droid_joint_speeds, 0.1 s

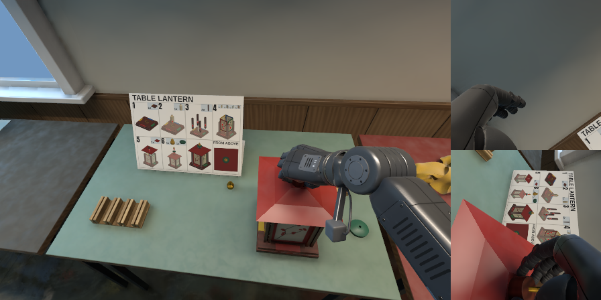R joints 73 101 -76 104 109 -47 -64, 392 -515 279, 32 -28 -91, 62 79 -2, 24, tips 16 32 125, 24 70 125, 3 71 124, -12 80 122, -27 82 109. L joints 90 23 -42 98 47 -88 35, 549 63 585, 47 -17 -87, -81 30 -50, 96, tips 15 12 123, 21 -106 124, 4 -106 125, -13 -107 122, -28 -104 102. Torso joints 381. Base. Camera 101 -330 750, 66 -4 -75, -13 -99 -6

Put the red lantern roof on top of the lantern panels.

[-0.03, -0.01, -0.04, -0.01, 0.00, 0.07, -0.03, 0.90, 0.000, 0.000, 0.000, 0.000, 0.000, 0.000, 0.000, 0.000, 0.000, 0.000, 0.000, 0.000, 0.000, 0.000, 0.000, 0.00, 0.00, 0.00, 0.00, 0.00, 0.00, 0.00, 0.00, 0.000, 0.000, 0.000, 0.000, 0.000, 0.000, 0.000, 0.000, 0.000, 0.000, 0.000, 0.000, 0.000, 0.000, 0.000, 0.000, 0.000, 0.000, 0.00]
